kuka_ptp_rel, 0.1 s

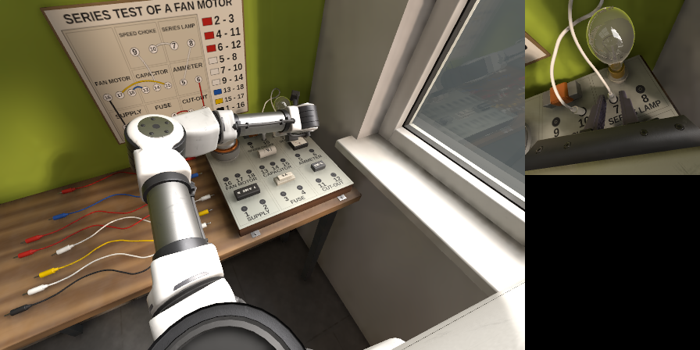R joints -10 98 103 93 -50 -70 -90, 846 -327 63, 72 -7 -69, -10 -99 0, 24. Torso joints 577. Base. Camera 244 -28 567, 63 -24 -74, -35 -94 0

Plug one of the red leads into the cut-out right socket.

PTP_REL {A1 -0.61, A2 0.83, A3 -1.01, A4 2.03, A5 -0.64, A6 -1.45, A7 -0.45}
